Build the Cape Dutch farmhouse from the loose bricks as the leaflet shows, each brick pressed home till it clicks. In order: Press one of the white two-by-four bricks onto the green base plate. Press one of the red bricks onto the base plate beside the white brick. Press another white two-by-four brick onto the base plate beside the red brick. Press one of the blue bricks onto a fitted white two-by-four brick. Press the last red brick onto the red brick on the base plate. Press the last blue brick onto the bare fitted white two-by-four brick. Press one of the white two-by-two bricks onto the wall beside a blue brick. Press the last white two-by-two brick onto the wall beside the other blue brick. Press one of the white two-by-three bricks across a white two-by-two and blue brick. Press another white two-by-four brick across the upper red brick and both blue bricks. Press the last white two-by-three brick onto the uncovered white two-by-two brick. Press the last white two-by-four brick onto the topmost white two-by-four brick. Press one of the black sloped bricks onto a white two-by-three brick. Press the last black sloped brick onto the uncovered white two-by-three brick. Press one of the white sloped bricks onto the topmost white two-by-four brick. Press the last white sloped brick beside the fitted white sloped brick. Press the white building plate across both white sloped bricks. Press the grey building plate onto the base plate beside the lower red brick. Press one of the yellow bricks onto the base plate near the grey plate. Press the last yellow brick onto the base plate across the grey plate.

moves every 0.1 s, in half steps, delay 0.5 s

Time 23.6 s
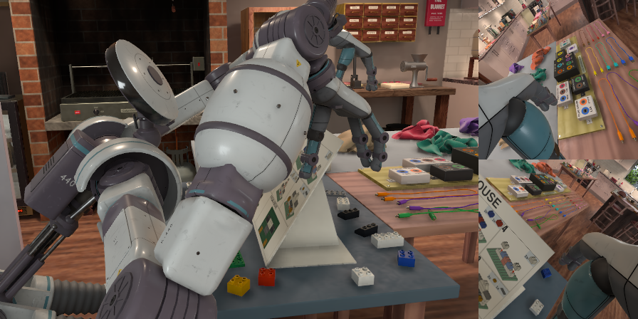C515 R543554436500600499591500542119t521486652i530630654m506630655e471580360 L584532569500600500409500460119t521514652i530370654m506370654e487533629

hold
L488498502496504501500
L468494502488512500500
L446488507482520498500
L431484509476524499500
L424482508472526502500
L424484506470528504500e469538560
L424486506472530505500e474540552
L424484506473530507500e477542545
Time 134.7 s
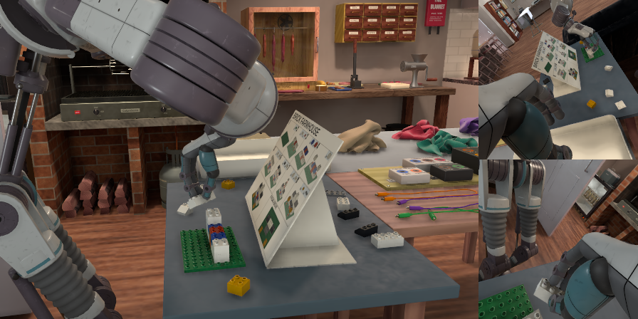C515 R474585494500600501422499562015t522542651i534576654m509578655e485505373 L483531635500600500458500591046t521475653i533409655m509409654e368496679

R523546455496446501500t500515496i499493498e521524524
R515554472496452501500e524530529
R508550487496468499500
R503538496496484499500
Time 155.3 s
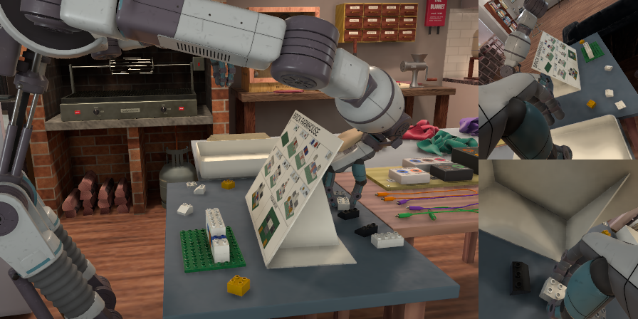C515 R570606529500600500401500514027t521534653i534582654m509581654e529506459 L483531635500600500458500591046t521475653i533409655m509409654e368496679

R500412500e509450475
R502398498e506446471
R500392500e507446473
R502386500e505442475
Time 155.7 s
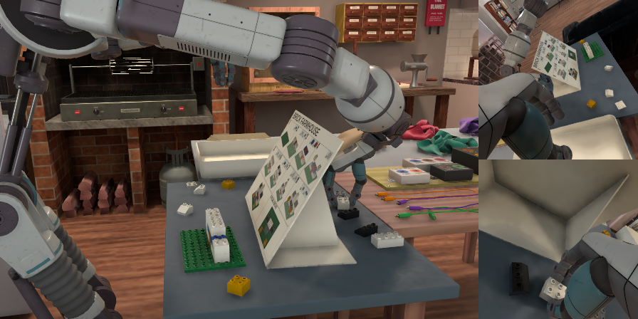C515 R570606529500600500401500513026t521535653i534581655m509581654e530505458 L483531635500600500458500591046t521475653i533409655m509409654e368496679

R500388500e503446479
R502388500e502446482
R500388502500498502500e500448488
R500388500500494502500e501450494
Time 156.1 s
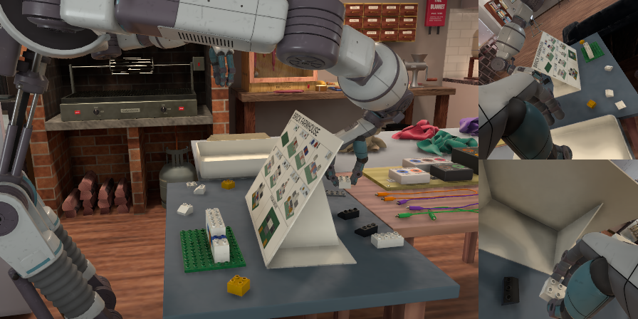C515 R570588529500600500401500513025t521535653i533581655m509580655e531495453 L483531635500600500458500591046t521475653i533409655m509409654e368496679

R498388496498488502500e497450494
R484396488498484502500e496452486
R467404478498482502500e492454471
R443430461500482502500e487464445
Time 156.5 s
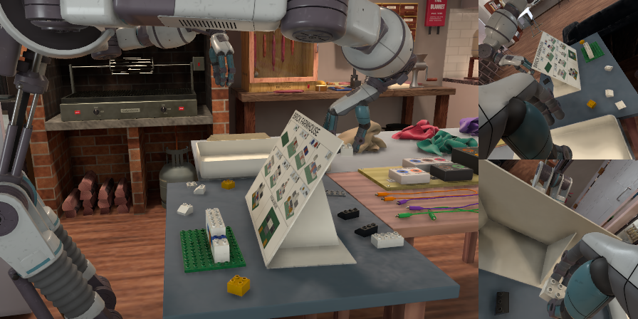C515 R570564529501600500401501514025t521535653i533581655m509580655e532483447 L483531635500600500458500591046t521475653i533409655m509409654e368496679

R424456445500484502500e480476422
R411486435498484502500e477490416
R409502433498482502500e476498418
R409512435498482502500e474504423
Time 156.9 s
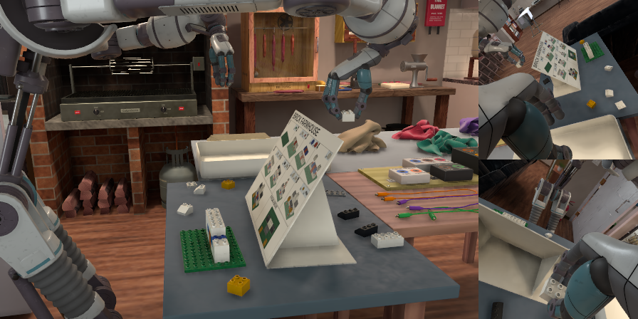C515 R569541528500600500400500506025t521535653i533581655m509580655e532472445 L484531635500600500458500591046t521475653i533409655m509409654e368496679

R409520437499482504500e472510425
R411528437499486504500e471514429
R415538436499490504500e469516429
R420548438e467520432
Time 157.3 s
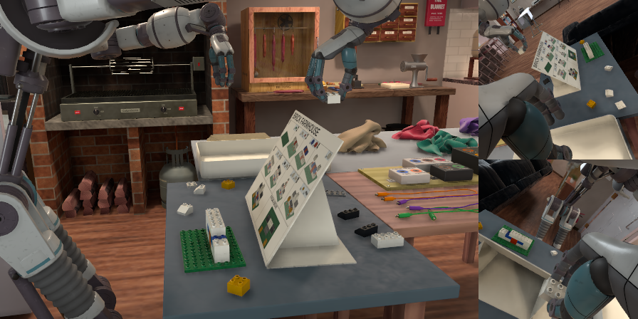C515 R555531518500600500400500494025t521535653i533581655m509580655e528466431 L483531635500600500458500591046t521475653i533409655m509409654e368496679

R422556439500498502500e463526430
R424560439e461526434
R426560439e460524437
R427562437e458526439
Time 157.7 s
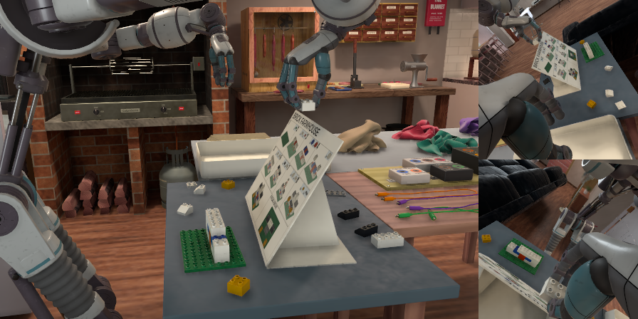C515 R536534505500600499402499482025t521535653i533581655m509580655e522468415 L483531635500600500458500591046t521475653i533409655m509409654e368496679

R431556434e452522436
R430554428e445522430
R434550424e441518431
R435550419e437516435
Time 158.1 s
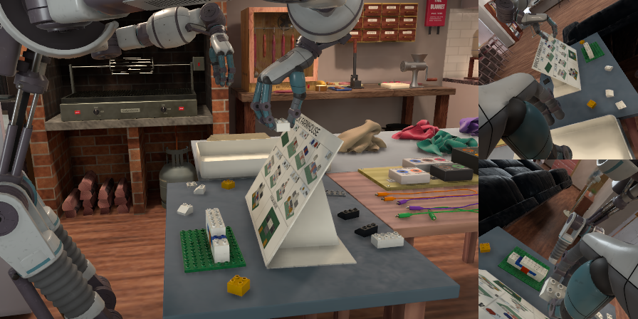C515 R520545492500600500402500479025t521535653i533581655m509580655e514472400 L484531635500600500458500591046t521475653i533409655m509409654e368496679

R440550421
R445560428
R452572438
R466580454
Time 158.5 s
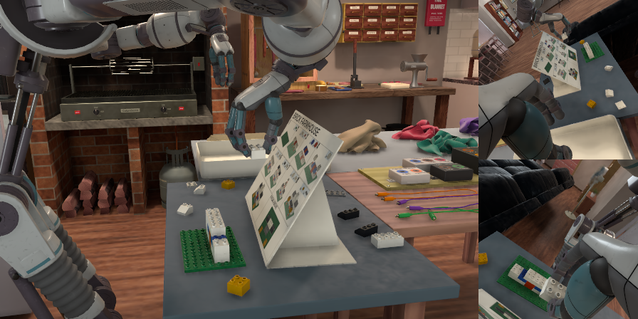C515 R507556481499600500402499479025t521535653i533581655m509580655e504477387 L483531635500600500458500591046t521475653i533409655m509409654e368496679

R478580471498500500500
R490574485
R495564495
R498550498
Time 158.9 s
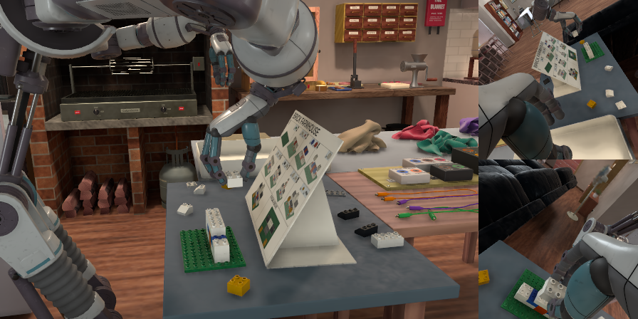C515 R492568463499600500402499480025t521535653i533581655m509580655e491480373 L483531635500600500458500591046t521475653i533409655m509409654e368496679

R500536498t502528491m500486494e513502510
R500518500
hold
hold
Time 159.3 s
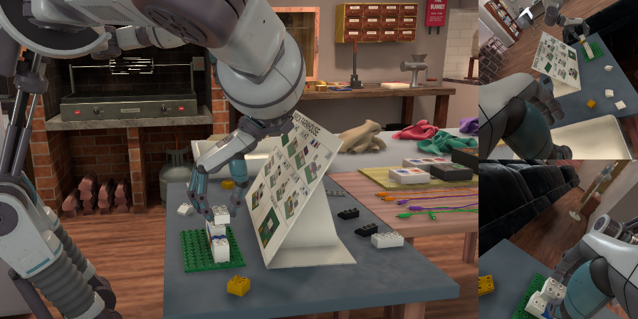C515 R487585456498600499402498480025t521535653i533581655m509580655e488484371 L483531635500600500458500591046t521475653i533409655m509409654e368496679

hold
hold
R499502504500502500500
R497506508500504500500
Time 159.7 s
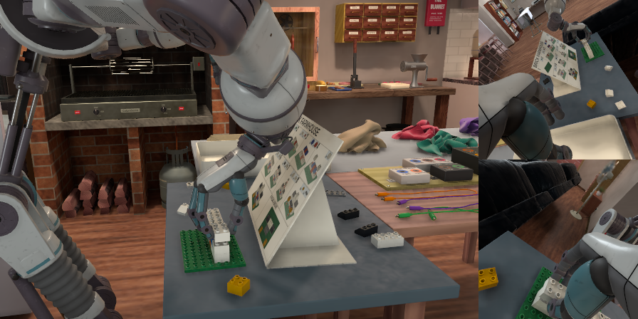C515 R486593455498600499402498480025t521535653i533581655m509581654e490486373 L483531635500600500458500591046t521475653i533409655m509409654e368496679

R497508506
R498508502
R500510500
R500514500
R500522500
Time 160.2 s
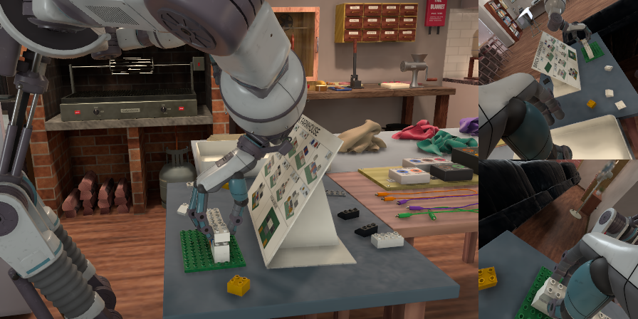C515 R486593456499600499402498480025t521535653i534581655m510581654e490486373 L483531635500600500458500591046t521475653i533409655m509409654e368496679

R500530498
R500526498
hold
hold
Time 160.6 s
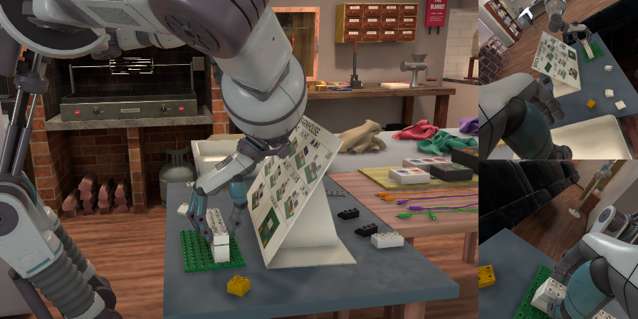C515 R486595457498600499402498481025t521535653i534581655m510580654e491486374 L483531635500600500458500591046t521475653i533409655m509409654e368496679

hold
R500512500t503522494i499490497m499490497
R500502500t501507498i500496499m500497499
R500502500500500502500t500499500i500501500m500500499
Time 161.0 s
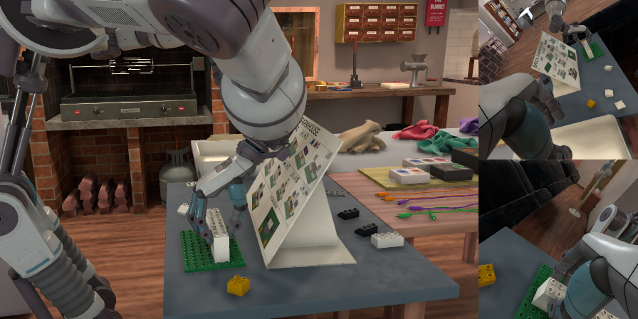C515 R486596457499600499402499481025t521534653i533580654m510580653e492487374 L483531635500600500458500591046t521475653i533409655m509409654e368496679

R500502500m500500499
Rm500501500
R500498500t500499500i500501500
R500494500t500498500i500503500m500503500
R500486500t500495500i500507500m500506500
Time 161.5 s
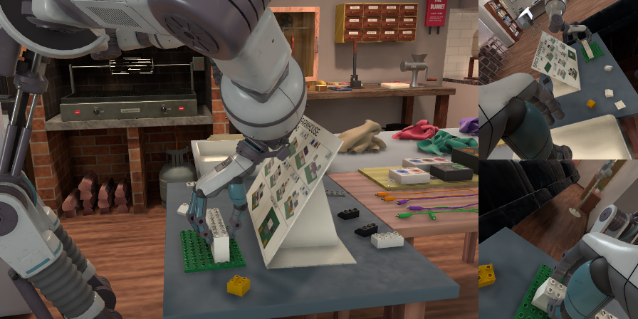C515 R486596457499600499402499481026t521534653i534580654m510580654e491487374 L483531635500600500458500591046t521475653i533409655m509409654e368496679

R503472496t500495500m499506500
R510460487500502500500t501497500i500504500m499504501
R528460464500514500500
R545468440500526500500
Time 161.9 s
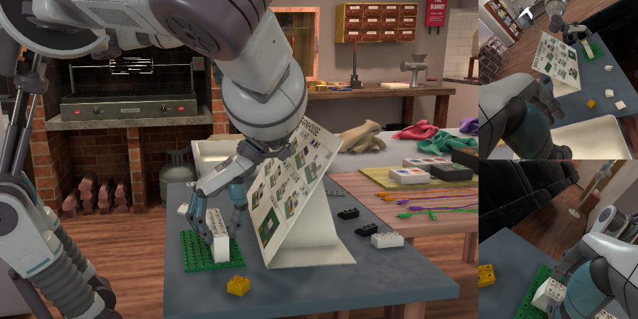C515 R486596457498600499402498481030t521532653i534582655m510582654e492487374 L483531635500600500458500591046t521475653i533409655m509409654e368496679

R561482424500536500500
R570494419500538500500
R581504423500540498500
R588510434500540498500
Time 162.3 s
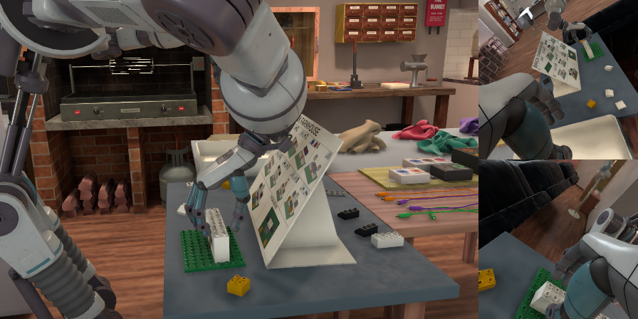C515 R487590456498600499402498482041t521527653i534588655m509588654e489485372 L484531635500600500458500591046t521475653i533409655m509409654e368496679

R594516450498538498500
R598520463498538498500
R604524475500538498500
R606526481500540498500e541500525
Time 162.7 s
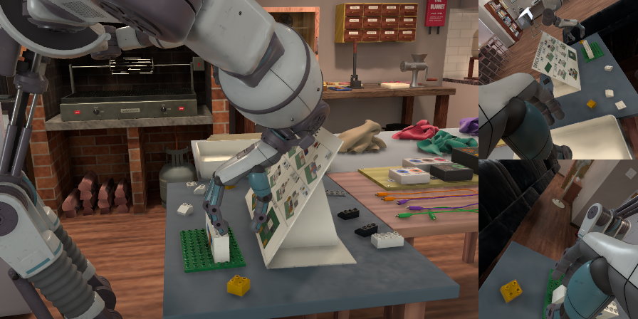C515 R496586444498600500400498501041t521527653i534589655m509588654e476482362 L483531635500600500458500591046t521475653i533409655m509409654e368496679

R606526493500540498500e548502532
R609522504500540498500
R604520525500540498500
R596518544498540496500
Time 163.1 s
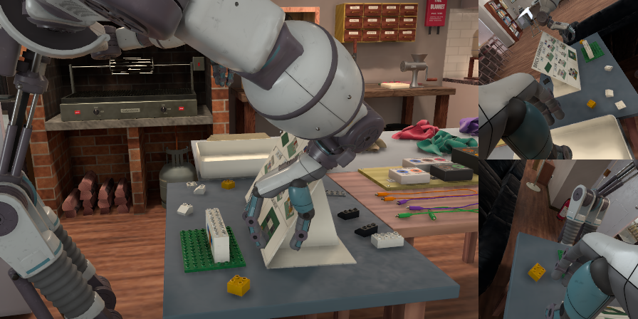C515 R517588430498600500405498532041t521527653i534589655m509588654e474482362 L483531635500600500458500591046t521475653i533409655m509409654e368496679

R585512566498540496500
R575506579500540498500e543508541
R567502586502538498500e543504541
R566502590502538498500e540504541
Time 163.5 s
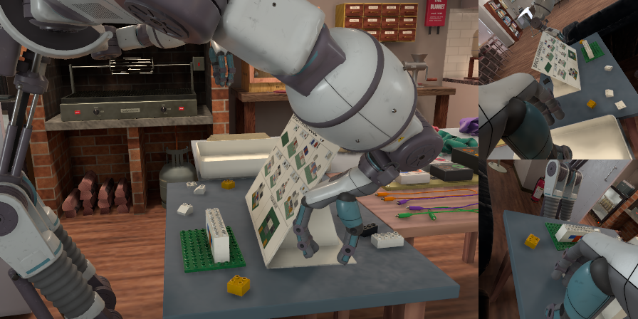C515 R539593428498600501418498558041t521527653i534589655m509588655e484483368 L483531635500600500458500591046t521475653i533409655m509409654e368496679

R564504591500540498500e540508541
R564502591500540498500e535506540
R559506585500536498500e533508540
R554506578501532496500e529508537
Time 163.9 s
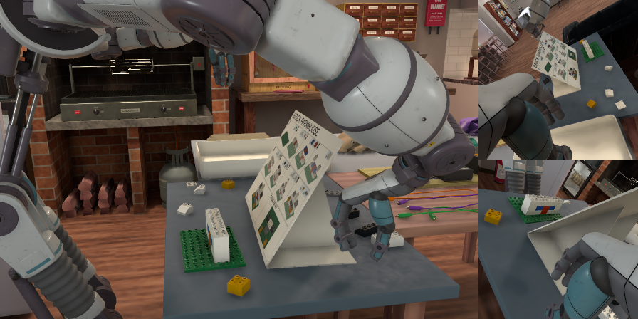C515 R557596440498600500438499579041t521527653i534589655m509588654e495486377 L484531635500600500458500591046t521475653i533409655m509409654e368496679

R540512559502526498500
R523520539500516498500
R510516519500508498500
R501506508
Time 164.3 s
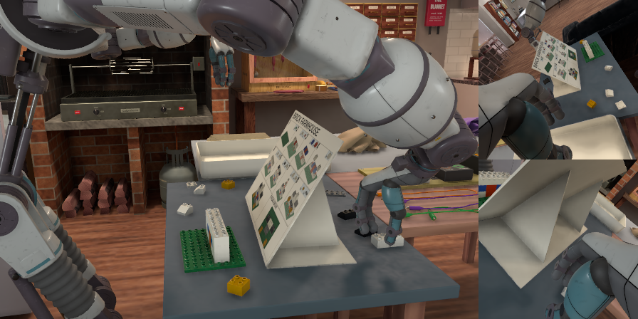C515 R571596458499600500463500593041t521527653i534589655m509588654e504487387 L483531635500600500458500591046t521475653i533409655m509409654e368496679

hold
hold
hold
hold
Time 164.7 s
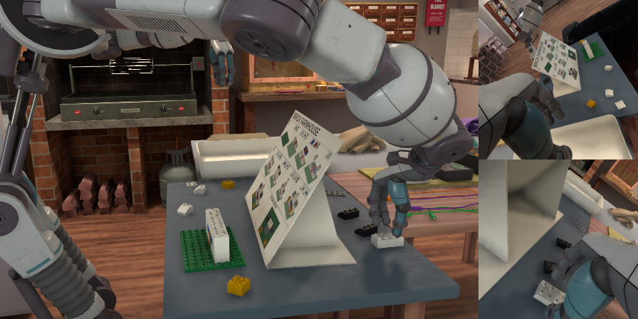C515 R581599470499600499481500598041t521527653i534589655m509588654e509489394 L483531635500600500458500591046t521475653i533409655m509409654e368496679

R502514504
R505528505
R505534505500502500500
R504526503
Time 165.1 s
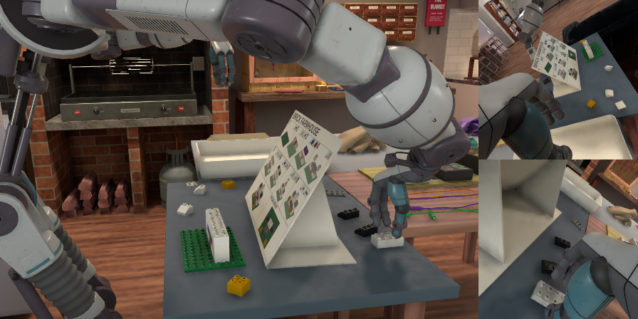C515 R581599471500600500482500598041t521527653i534589655m509588654e509489394 L483531635500600500458500591046t521475653i533409655m509409654e368496679

R500518500
R498510500
hold
R500502500
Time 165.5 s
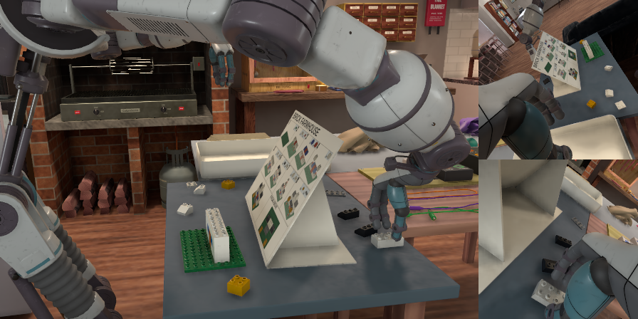C515 R581602471500600500482500598041t521527653i534589655m509588654e510491395 L483531635500600500458500591046t521475653i533409655m509409654e368496679

hold
hold
Rt500502500i500498500m500498500
Rt500506500i500495500m500495500
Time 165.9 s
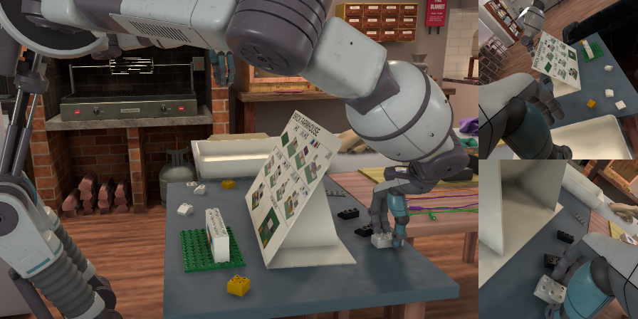C515 R582606472500600500483500599041t521527653i534589655m509588654e511493397 L484531635500600500458500591046t521475653i533409655m509409654e368496679

Rt500509500i500492500m500492500
Rt500511500i500490500m500490500
Rt500501500i500499500m500499500
Rt501511497i499495498m500496497
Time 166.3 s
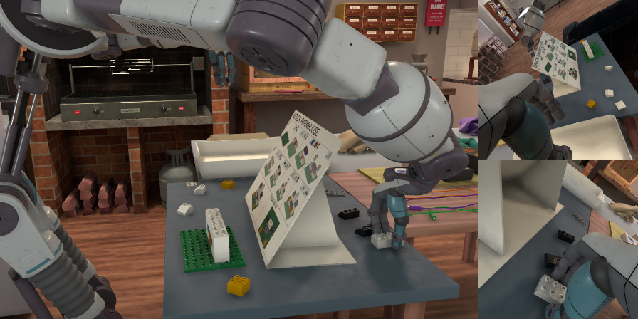C515 R582606472500600500483500598041t521527653i534589655m509588655e511494397 L483531635500600500458500591046t521475653i533409655m509409654e368496679

Rt502522493i498491496m499491495
Rt503527491i498487496m499488495
hold
Rt502526491i498486496m500486495
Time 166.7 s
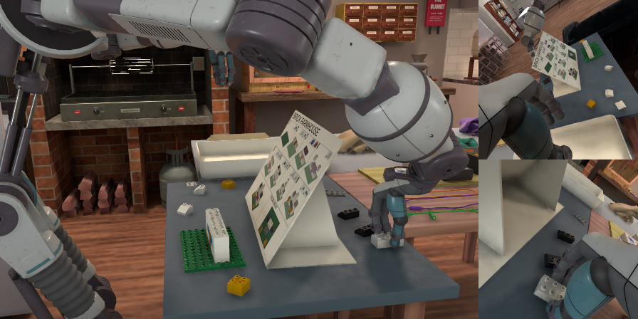C515 R582606472500600500483500599028t522533654i534581655m509581655e511494397 L483531635500600500458500591046t521475653i533409655m509409654e368496679

Rt502525492
hold
hold
R495482493e495486489
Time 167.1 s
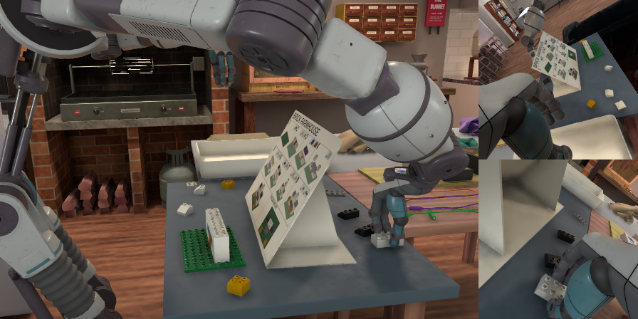C515 R582606472500600500483500599026t522536652i533582654m508582654e511494397 L483531635500600500458500591046t521475653i533409655m509409654e368496679

R486466482500498500500e487476475
R471462459500496500500e470472455
R454472437500492500500e459478445
R442482421500480502500e455484443
R439486417502468502500e458488451
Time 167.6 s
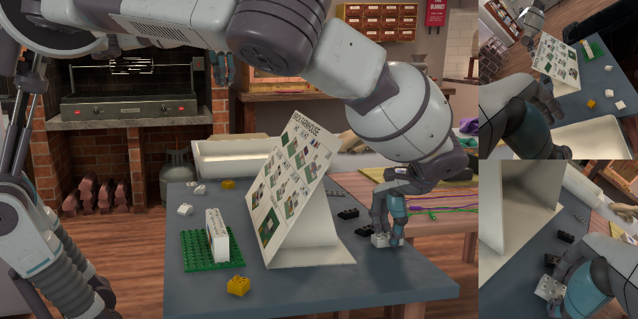C515 R582606472500600500483500598026t522536652i533582654m509581654e511494397 L483531635500600500458500591046t521475653i533409655m509409654e368496679

R437494415500462502500e462492458
R437492415500460502500e463490460
R435492416498460502500
R433492416498460502500
